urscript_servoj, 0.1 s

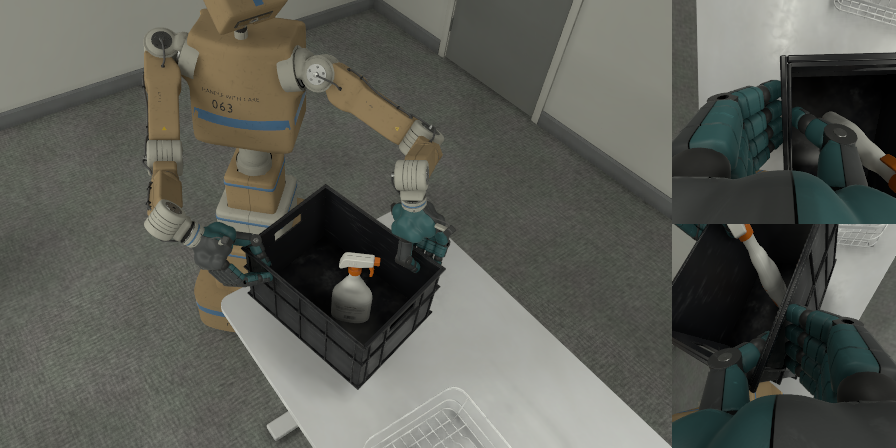R joints 70 -5 48 56 -90 55, 635 203 273, -9 77 -63, 91 -19 -37, 8, tips 0 -21 179, 43 12 183, 14 12 183, -14 12 183, -43 12 183. L joints 31 68 90 -124 111 -30, 519 599 269, 14 21 -97, 83 -55 0, 4, tips 0 19 180, 43 -11 183, 14 -10 183, -14 -10 183, -43 -11 183. Torso joints 482. Camera 1491 508 1458, -66 -9 -75, -17 98 4
servoj([1.2143, -0.0914, 0.8410, 0.9795, -1.5777, 0.9631]) # right
rq_move(242) # right
set_thumb([0.000, -0.021, 0.179]) # right
set_index([0.043, 0.012, 0.183]) # right
set_middle([0.014, 0.012, 0.183]) # right
set_ring([-0.014, 0.012, 0.183]) # right
set_little([-0.043, 0.012, 0.183]) # right
servoj([0.5454, 1.1949, 1.5670, -2.1653, 1.9386, -0.5228]) # left
rq_move(249) # left
set_thumb([0.000, 0.019, 0.180]) # left
set_index([0.043, -0.011, 0.183]) # left
set_middle([0.014, -0.010, 0.183]) # left
set_ring([-0.014, -0.010, 0.183]) # left
set_little([-0.043, -0.011, 0.183]) # left
set_torso([0.482])

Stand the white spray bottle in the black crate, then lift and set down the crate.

servoj([1.2358, -0.0851, 0.8011, 1.0109, -1.5697, 0.9345]) # right
rq_move(255) # right
set_thumb([0.000, -0.004, 0.171]) # right
set_index([0.043, 0.005, 0.180]) # right
set_middle([0.014, 0.005, 0.180]) # right
set_ring([-0.014, 0.005, 0.180]) # right
set_little([-0.043, 0.005, 0.180]) # right
servoj([0.5624, 1.1943, 1.5501, -2.1776, 1.9307, -0.5368]) # left
rq_move(255) # left
set_thumb([0.000, -0.002, 0.170]) # left
set_index([0.043, -0.001, 0.179]) # left
set_middle([0.014, -0.002, 0.180]) # left
set_ring([-0.014, -0.002, 0.180]) # left
set_little([-0.043, 0.000, 0.178]) # left
